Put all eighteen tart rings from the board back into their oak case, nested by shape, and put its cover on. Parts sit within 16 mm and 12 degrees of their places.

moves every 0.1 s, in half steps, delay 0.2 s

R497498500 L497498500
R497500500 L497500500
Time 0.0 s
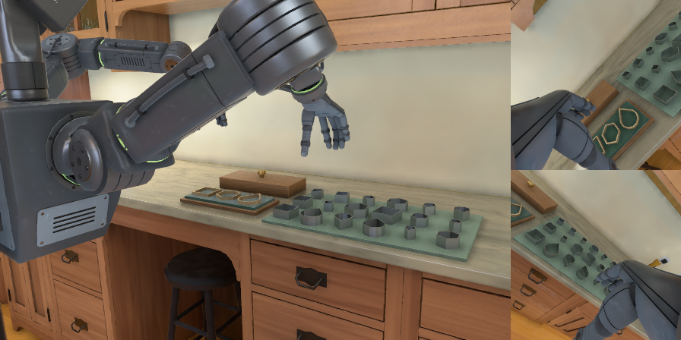C512 R527531451500600500565500576081t513490603i518589604m503590605r489590602l476588586e500486358 L467528539500600500435500424081t513510603i518411604m503410605r489410602l476412586e375480528

Re503494503 Le503496503
Re504488502 Le503490503
Re507482502 Le502484506
Re507476502 Le504478507
R496500498e510472502 Le505474509
Re510468502 Le506470511
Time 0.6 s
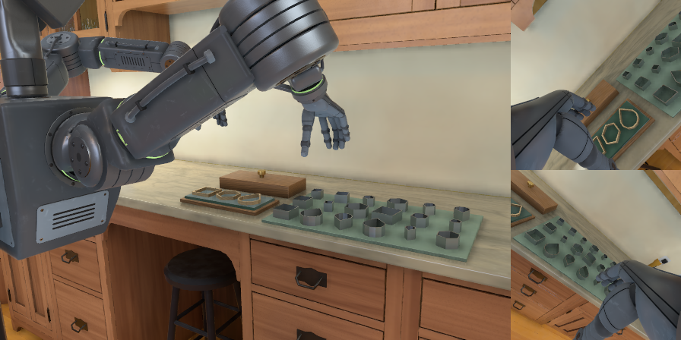C512 R527531451500600500565500576081t513490603i518589604m503590605r489590602l476588586e501485358 L467528539500600500435500424081t513510603i518411604m503410605r489410602l476412586e375479529

Re511464504 Le508468509
Re512464505 Le508466509
Re512462505 Le509466511
Re512462505 Le509468511
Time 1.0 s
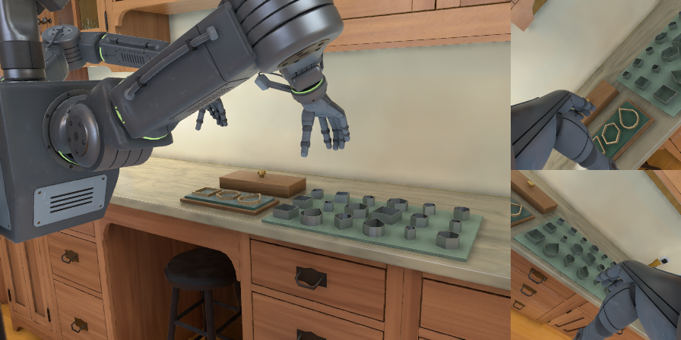C512 R527532451500600500565500576081t513490603i518589604m503590605r489590602l476588586e502480358 L467528539500600500435500424081t513510603i518411604m503410605r489410602l476412586e376474530

Re511464507 Le509470508
R497498500e511468507 Le509474508
R496496498e508474506 Le508478506
Re507480505 L496498498e507482505
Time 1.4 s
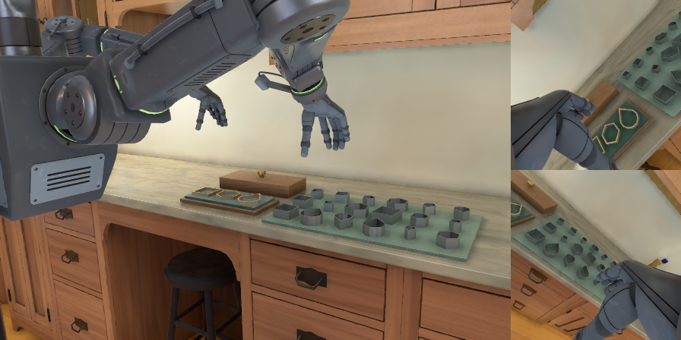C512 R527532451500600500565500576081t513490603i518589604m503590605r489590602l476588586e504474358 L467528539500600500435500424081t513510603i518411604m503410605r489410602l476412586e377469532

hold
hold
hold
hold
